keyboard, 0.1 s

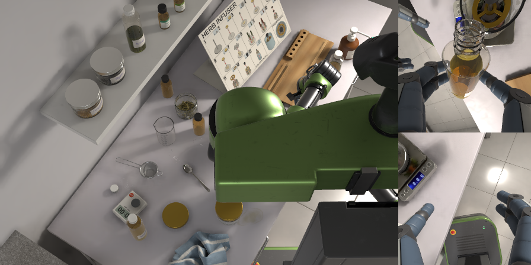R 336 1538 758, 0 89 45, 99 5 -10, 100, tips 0 -59 146, 12 58 147, -12 58 147. L 302 1488 902, -4 95 -31, -42 26 87, 41, tips 0 29 144, 12 -30 146, -12 -30 146. Base. Camera 1588, -4 87 49, 100 5 0

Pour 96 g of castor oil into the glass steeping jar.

R> x1 L> f1 i1 l3 x15
